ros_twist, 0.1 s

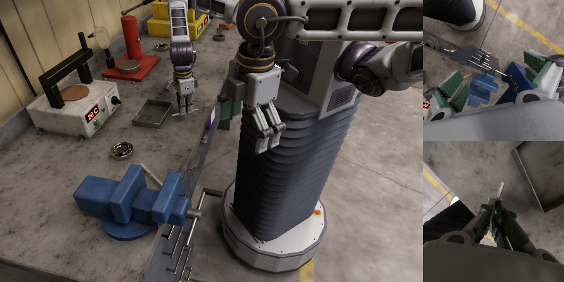R 415 -212 72, 0 0 -100, -13 -99 0, 6. L 505 269 330, 0 0 -100, 0 100 0, 112. Camera 801 605 685, -40 -64 -66, -85 52 1

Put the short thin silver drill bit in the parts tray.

right_twist: {linear: {x: 0.068, y: -0.079, z: 0.009}, angular: {x: 0.00, y: 0.00, z: 0.18}}
right_gripper: {position: 0.000}
left_twist: {linear: {x: 0.000, y: 0.000, z: 0.000}, angular: {x: 0.00, y: 0.00, z: 0.00}}
left_gripper: {position: 0.112}
